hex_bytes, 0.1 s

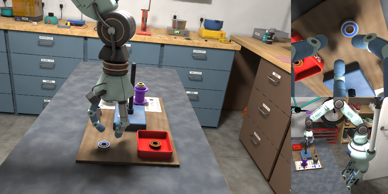R -53 339 566, 0 100 0, -56 0 83, 40, tips 0 -28 147, 24 14 146, -25 14 146. Base. Camera 1271, 4 40 92, 100 -9 0

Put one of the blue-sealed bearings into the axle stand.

8208168008007FC810B74800800800800800800800800800800800800
